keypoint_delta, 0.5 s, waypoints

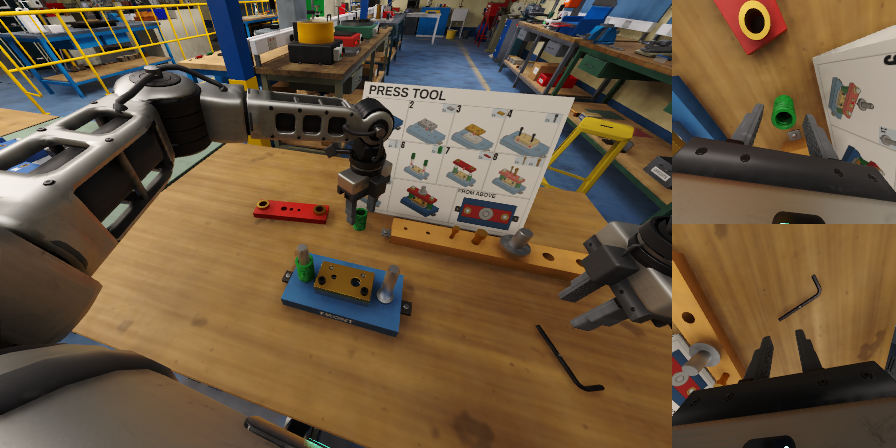R 349 316 138, 0 100 0, -28 0 -96, 32. L 59 360 387, 0 100 0, 76 0 65, 56. Base. Head 19 46. Camera 409, 0 72 70, 100 0 0

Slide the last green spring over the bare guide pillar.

L500503500470501474531500526 B500500500 E500500
